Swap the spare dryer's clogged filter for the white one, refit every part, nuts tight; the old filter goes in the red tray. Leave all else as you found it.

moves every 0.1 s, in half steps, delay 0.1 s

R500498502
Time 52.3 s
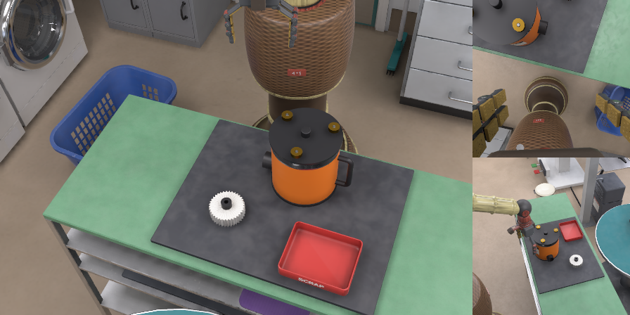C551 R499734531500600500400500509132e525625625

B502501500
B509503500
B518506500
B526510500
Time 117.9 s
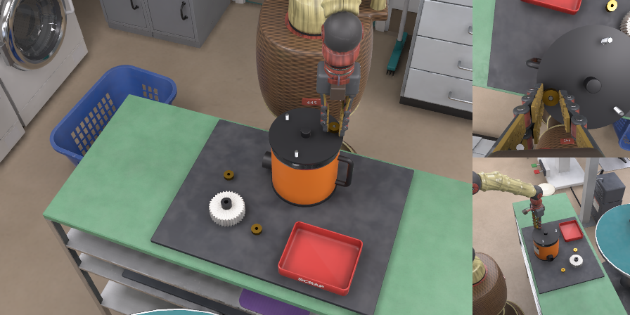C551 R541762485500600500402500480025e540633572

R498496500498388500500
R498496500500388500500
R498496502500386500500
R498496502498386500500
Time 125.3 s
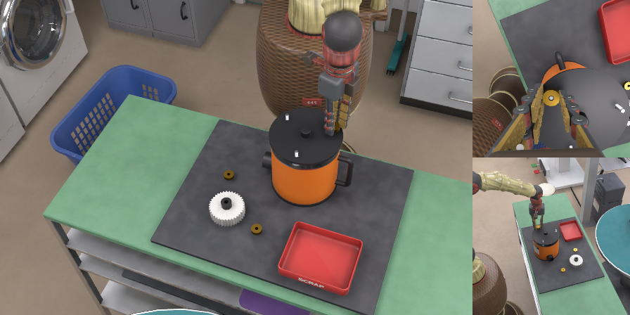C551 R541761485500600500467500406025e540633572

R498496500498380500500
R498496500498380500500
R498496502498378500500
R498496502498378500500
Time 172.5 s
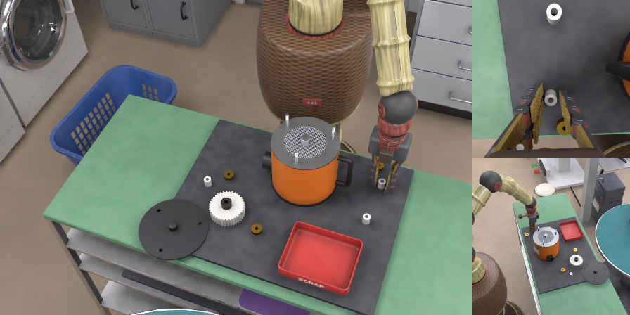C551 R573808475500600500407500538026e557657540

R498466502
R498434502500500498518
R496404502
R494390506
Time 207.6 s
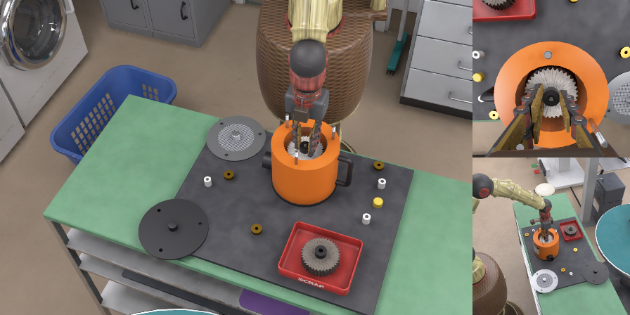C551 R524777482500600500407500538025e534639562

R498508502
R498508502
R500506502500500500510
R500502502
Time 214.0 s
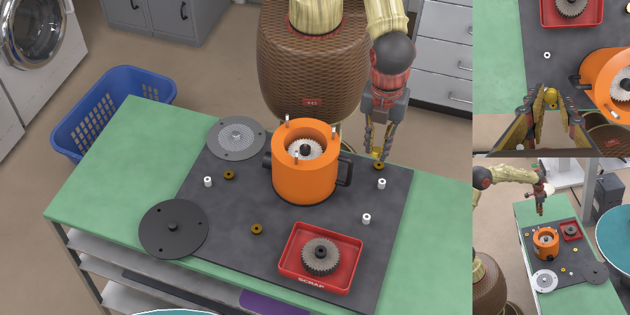C551 R559755465501600499407501538022e545636561

R387468557
R381494560
R383506558
R403528549
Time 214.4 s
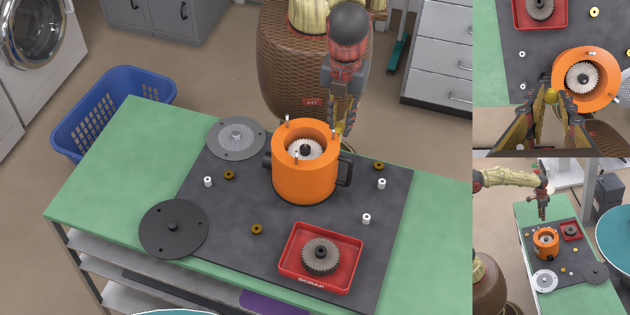C551 R536749476502600499407502538022e537632572

R428548537
R461566520
R486574507
R498566502
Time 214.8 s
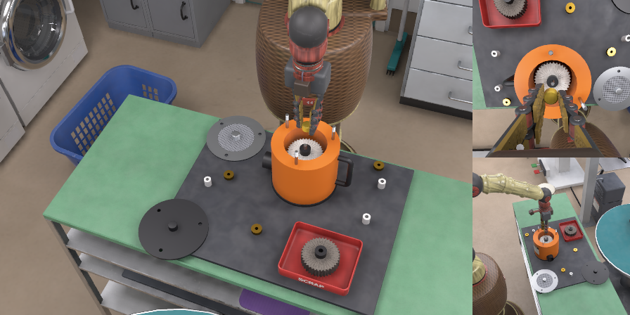C551 R523760482501600500407501538022e534634569

R500550502
R500526504
hold
R498496504
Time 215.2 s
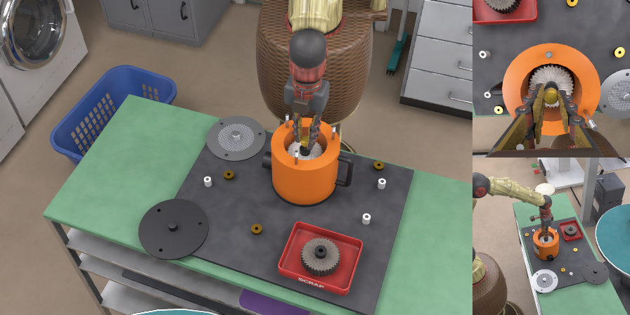C551 R524770482500600500407500538022e534636566

hold
R498498502
R498502502
R498506502
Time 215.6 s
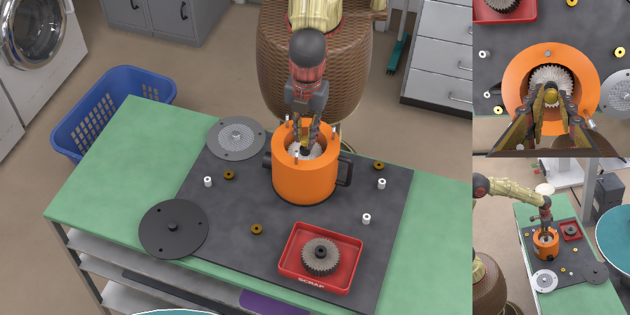C551 R523770483501600500407501538022e534636566

R498508502
R498508502
R498508502
R500508504
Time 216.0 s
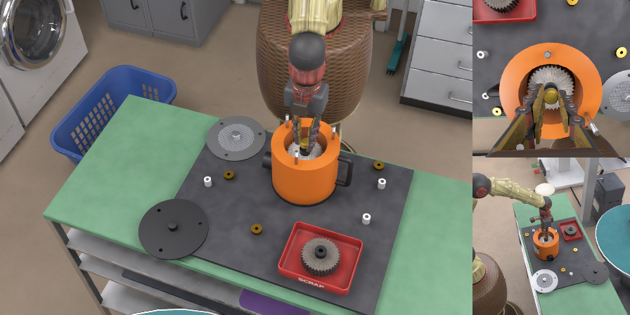C551 R523772482501600500407501538022e534637564

R498510504
R498508502
hold
hold
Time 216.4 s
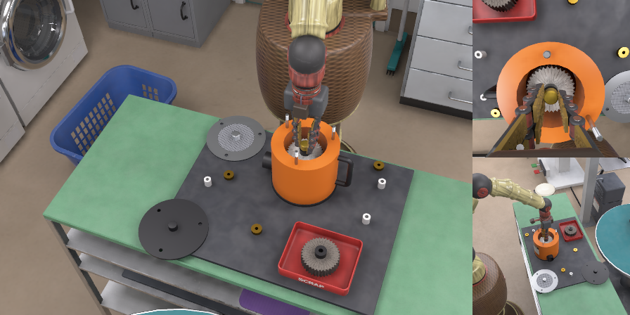C551 R523774483501600500407501538022e534638563

R500506502
R500512502
R498518502
R498524502
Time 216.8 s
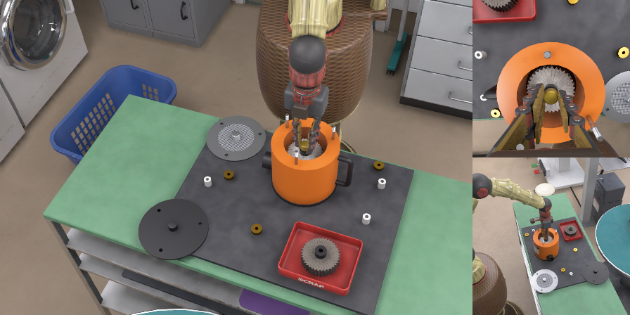C551 R523774482500600500407501538022e534638563

R498528502
R498528502
hold
hold
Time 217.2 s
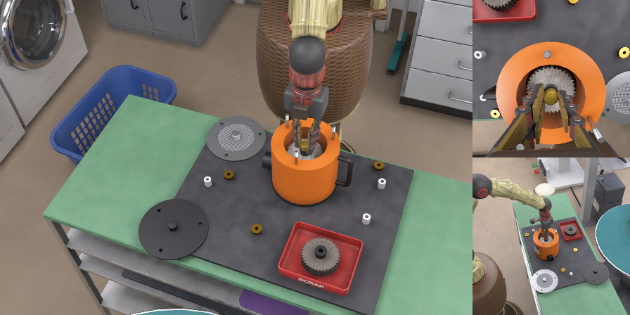C551 R523774482500600500407501538022e533639562

R498516502
R498508504
R498500504
R498494504
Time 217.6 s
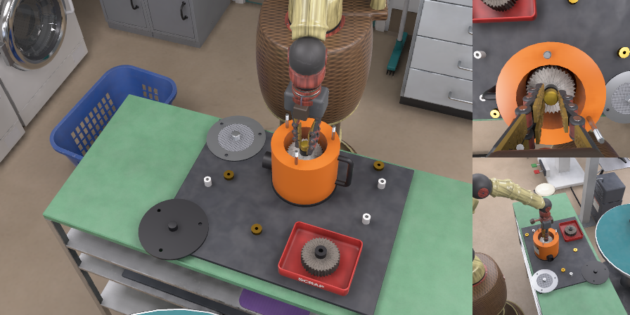C551 R523774482500600500407500538022e533638562

hold
hold
R498492504500500500510
hold
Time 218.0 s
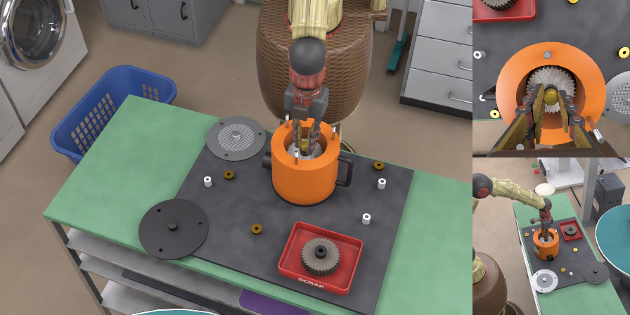C551 R523774482500600500407500538022e534638563

hold
hold
hold
hold
hold
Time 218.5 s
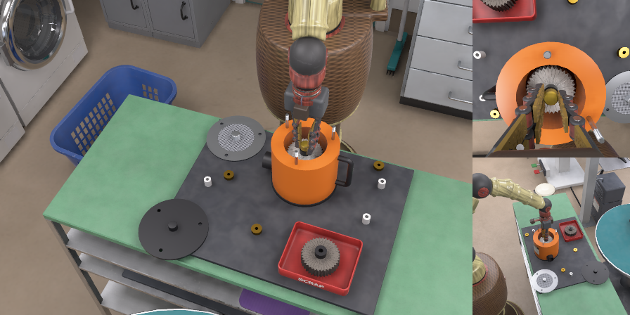C551 R523774483500600500407500538023e534638564

hold
R500496500
R500472500
R498444502
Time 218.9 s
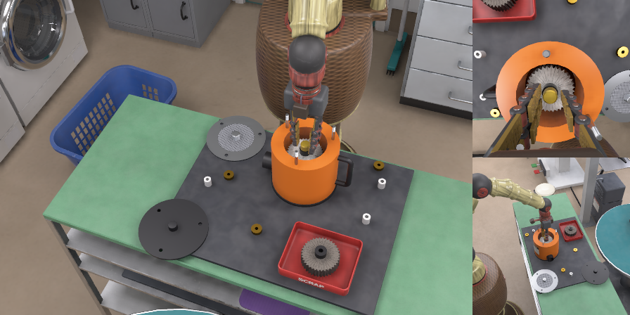C551 R523773483500600500407500538032e534637564

R498416504
R494406510500500500512
R471416529
R441436551500500500500
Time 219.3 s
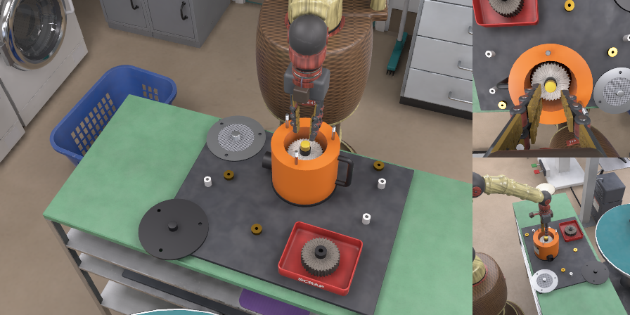C551 R523756484500600500407500538032e534631575

R414464574
R402484585
R397498591
R400502589
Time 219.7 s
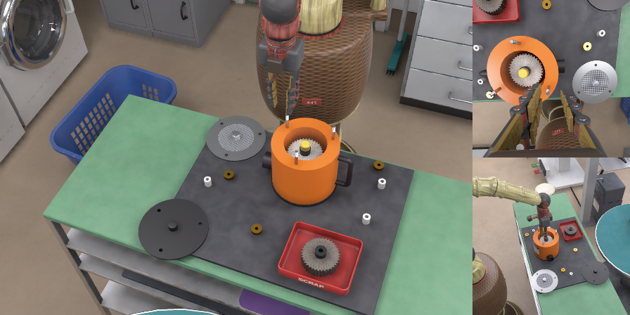C551 R505750499501600499407501538032e532628588

R404522585
R412548580
R431580563
R450606546
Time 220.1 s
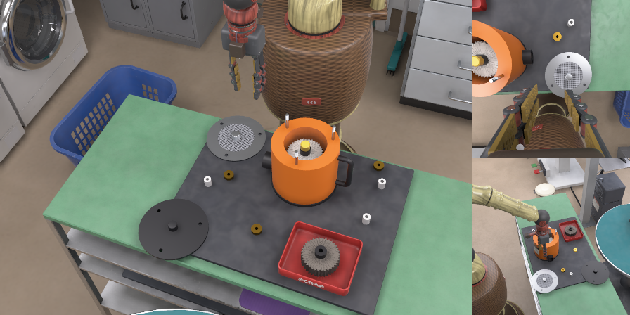C551 R486757516501600499407502538044e528629590

R468624533
R479628521
R489618513
R496602510
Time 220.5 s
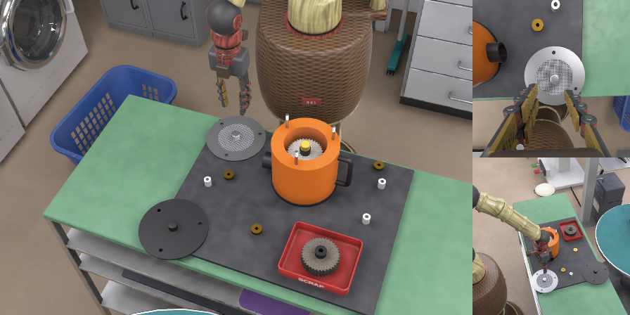C551 R479782521501600500407501538044e518637578

R498576506
R500550504
R502524502
hold
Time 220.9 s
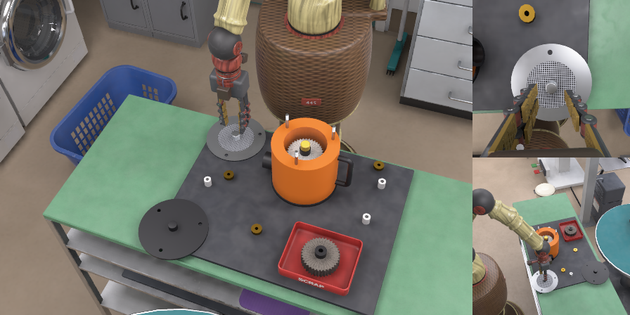C551 R478797522501600500407501538044e513642571

hold
R502498502
hold
hold
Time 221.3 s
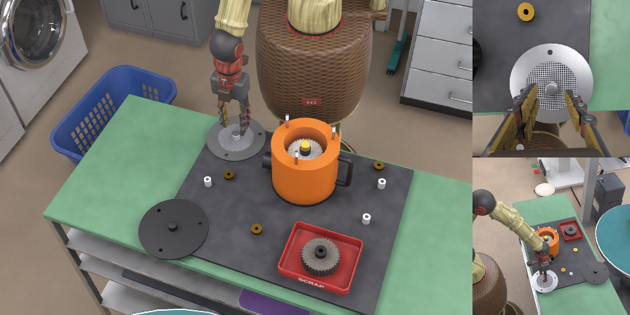C551 R478797522500600500407500538044e513642571

R504498502
hold
hold
hold
R502518502500500500490
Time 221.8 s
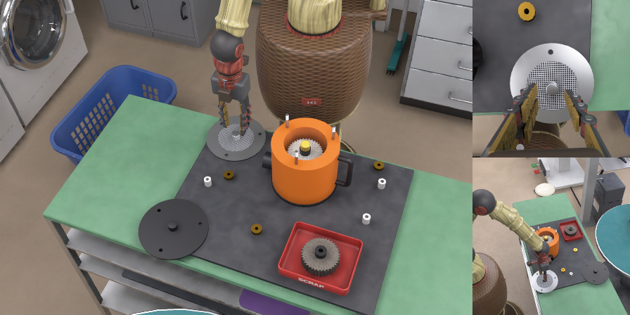C551 R479797522500600500407500538044e513642571

R500540500
R500546500
R496534498
R500518504498502500460
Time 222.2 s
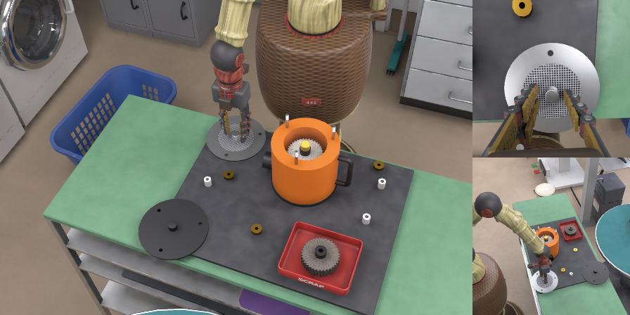C551 R478806521501600500407500538036e509647566

R502502504498502500464
R502494502500500502500
R502496502
hold
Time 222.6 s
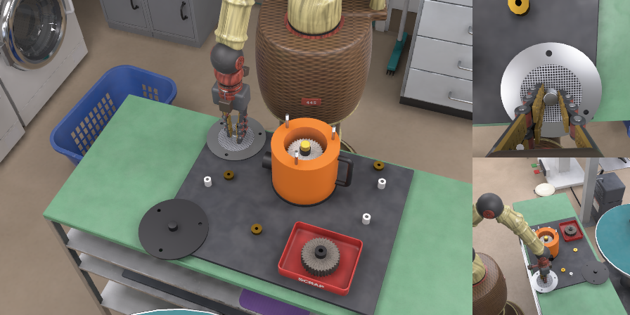C551 R478807522500600500408500538022e509647565

hold
hold
hold
hold
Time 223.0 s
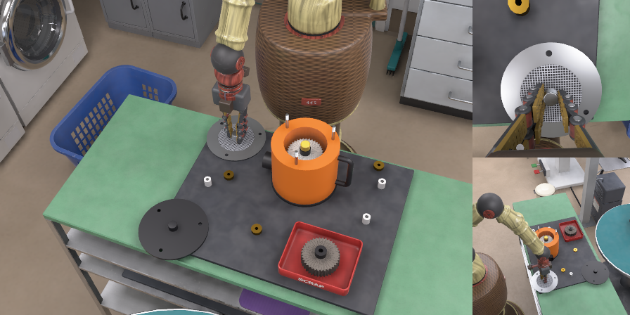C551 R478807522500600500408500538022e509647565

hold
hold
R502494500
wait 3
R502468504
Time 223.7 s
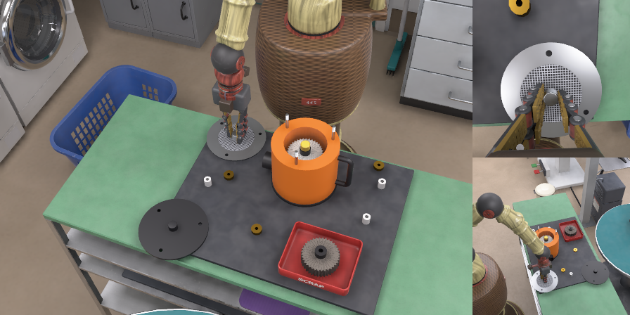C551 R478807522500600500408500538022e509647566

R502436504
R502404502
R504388500
R504376498
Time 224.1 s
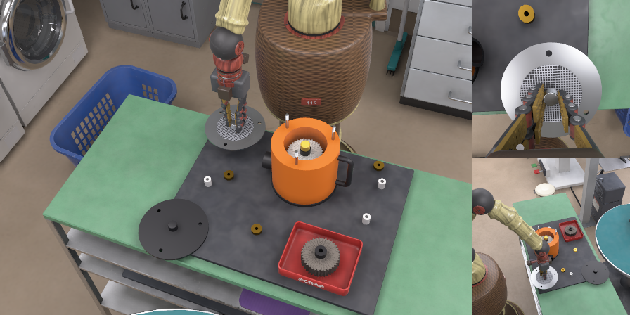C551 R479789522500600499408500538022e516638576

R506372496
R510370492
R517372487
R527378477
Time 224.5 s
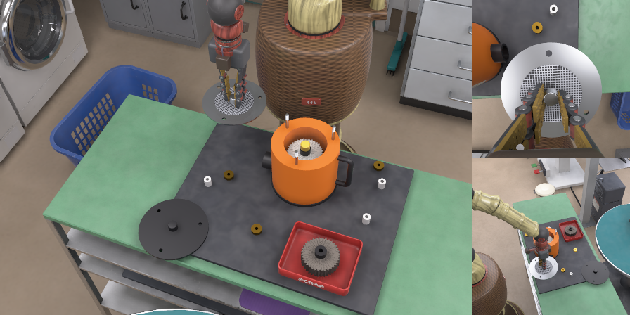C551 R481763520499600500408500538022e527630590

R542392464500500498500
R565428443
R586466428
R596490417
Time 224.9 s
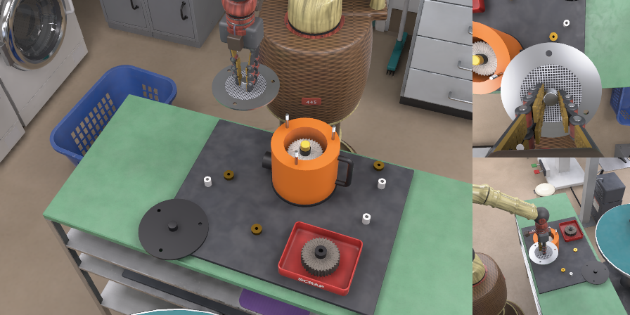C551 R496747507499600500408499538022e532627592

R598496415
R596498419
R594500422
R584510430
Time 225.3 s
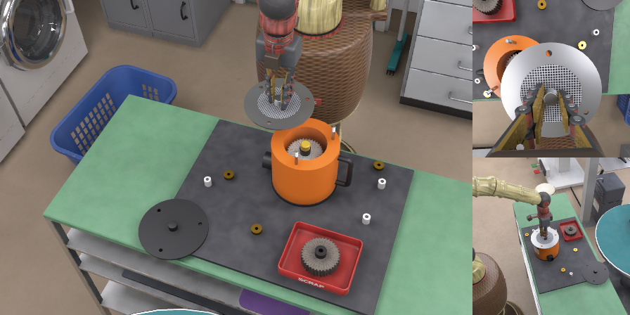C551 R513748492499600501408499538022e534629582

R569522441
R544530464
R523530483
R506518496
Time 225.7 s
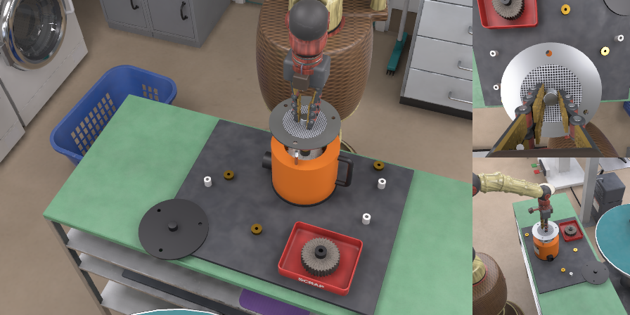C551 R524754483500600500408500538022e535632574

hold
hold
R500498502
hold
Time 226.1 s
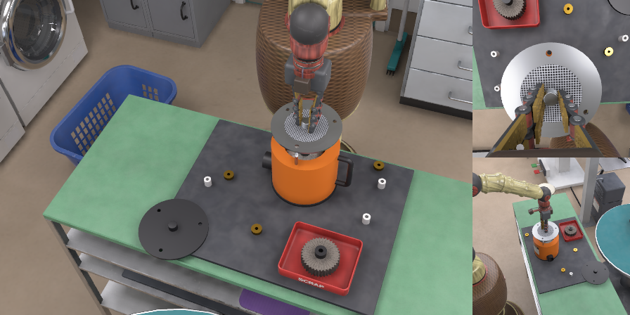C551 R524754483500600500408500538022e535632573

hold
R498498502
R496498504
hold
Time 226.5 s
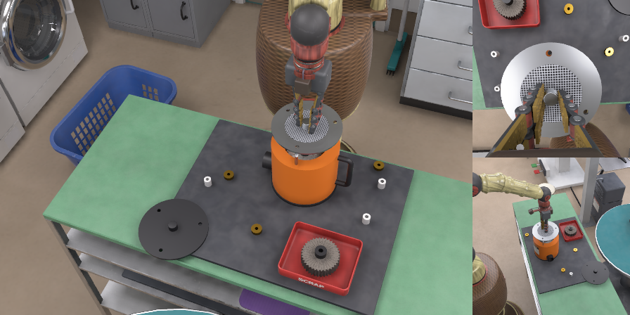C551 R524755483500600500408500538022e535632573

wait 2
R498498502
R498504502
R498508502
R500508502
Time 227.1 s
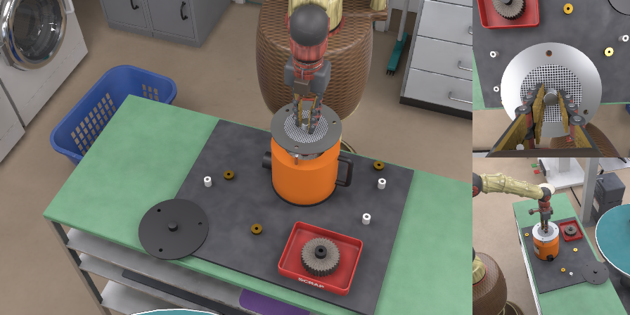C551 R524756483500600500408500538022e535632572

R500508502
R498508502
R498508504
R498508504
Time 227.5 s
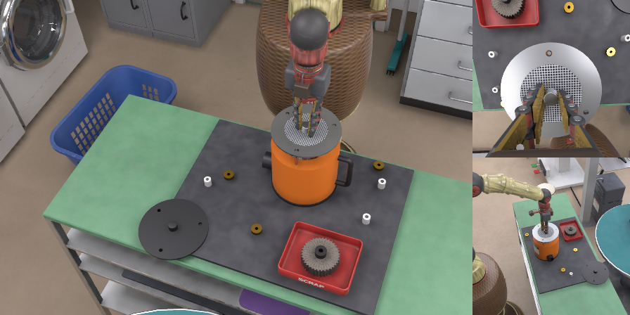C551 R524758482500600500408500538022e535633571

R500508504
R500508502
R498508502
R498508502
